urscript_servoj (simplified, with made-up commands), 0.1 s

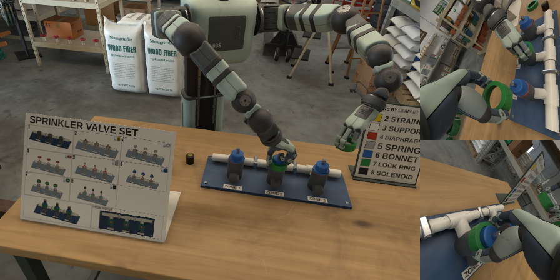R joints 101 3 38 66 2 -32 -84, 552 33 94, -1 0 -100, 7 100 0, 51, tips 11 7 105, 20 70 105, 5 71 105, -8 34 52. L joints 106 28 53 55 32 -47 -107, 634 195 199, 1 -1 -100, -36 93 -1, 54, tips 13 -6 105, 20 -73 105, 5 -72 105, -8 -35 51. Torso joints 800. Base. Camera 1171 -449 707, -76 30 -58, 33 94 4
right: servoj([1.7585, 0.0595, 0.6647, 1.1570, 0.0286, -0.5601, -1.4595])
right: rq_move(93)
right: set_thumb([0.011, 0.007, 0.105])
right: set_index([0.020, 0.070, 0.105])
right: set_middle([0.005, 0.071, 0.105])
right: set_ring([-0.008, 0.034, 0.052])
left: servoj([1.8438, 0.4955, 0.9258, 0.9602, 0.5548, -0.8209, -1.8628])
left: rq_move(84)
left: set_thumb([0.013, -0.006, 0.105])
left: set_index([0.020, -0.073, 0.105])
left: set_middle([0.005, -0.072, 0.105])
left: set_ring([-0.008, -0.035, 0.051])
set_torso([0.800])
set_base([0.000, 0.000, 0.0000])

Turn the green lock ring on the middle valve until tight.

right: servoj([1.7868, 0.1345, 0.7930, 1.3966, 0.2420, -0.1168, -1.1685])
right: rq_move(140)
right: set_thumb([0.015, 0.032, 0.101])
right: set_index([0.019, 0.058, 0.104])
right: set_middle([0.005, 0.058, 0.103])
right: set_ring([-0.008, 0.034, 0.051])
left: servoj([1.8423, 0.4968, 0.9262, 0.9615, 0.5537, -0.8191, -1.8634])
left: rq_move(130)
left: set_thumb([0.013, -0.011, 0.105])
left: set_index([0.020, -0.071, 0.105])
left: set_middle([0.006, -0.067, 0.105])
set_torso([0.801])
set_base([0.000, 0.000, 0.0001])
